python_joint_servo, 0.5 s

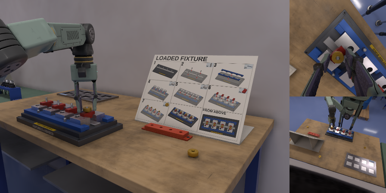R joints 98 112 -67 127 -59 94 164, 523 -153 960, 0 0 -100, -77 64 0, 38. Torso joints 595. Base. Camera 82 -832 1164, 72 66 -22, 67 -74 -2
arm.servo_j([1.713, 1.954, -1.161, 2.212, -1.022, 1.648, 2.860])
arm.gripper.move(0.038)
torso.move(0.595)
base.move(0.000, 0.000, 0.000)

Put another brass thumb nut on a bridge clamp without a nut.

arm.servo_j([1.716, 1.953, -1.163, 2.214, -1.024, 1.647, 2.856])
